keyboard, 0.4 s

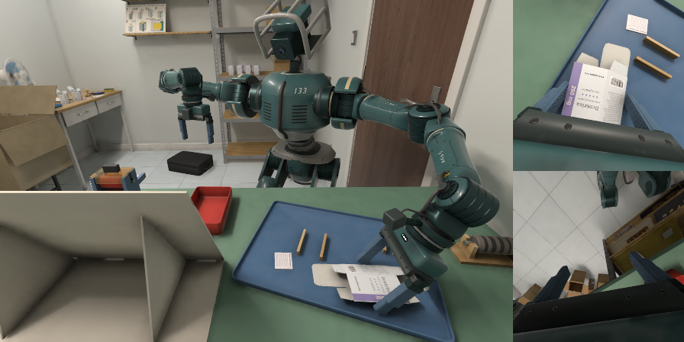R -224 300 901, 0 100 0, 88 0 -47, 110. L 207 405 348, -53 85 4, 8 0 100, 100. Base. Camera 424, -1 44 90, 100 3 0

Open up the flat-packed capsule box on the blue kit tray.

L> r4 w1 x3
